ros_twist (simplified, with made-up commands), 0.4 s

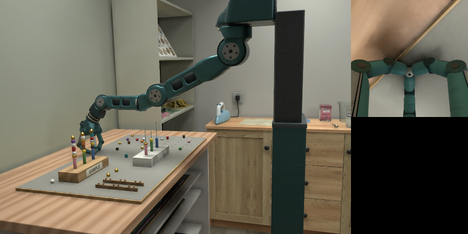R 713 -6 10, 0 0 -100, -97 -22 0, 10, tips 0 -14 136, 11 6 136, -11 6 136. Base. Camera -109 1277 405, 31 -94 -16, -95 -31 -3

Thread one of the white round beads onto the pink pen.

twist: {linear: {x: 0.000, y: 0.000, z: 0.014}, angular: {x: 0.00, y: 0.00, z: 0.00}}
gripper: {position: 0.000}
thumb: {thumb_x: 0.000, thumb_y: 0.000, thumb_z: 0.000}
index: {index_x: 0.000, index_y: 0.000, index_z: 0.000}
middle: {middle_x: 0.000, middle_y: 0.000, middle_z: 0.000}
cmd_vel: {linear: {x: 0.000, y: 0.000}, angular: {z: 0.000}}
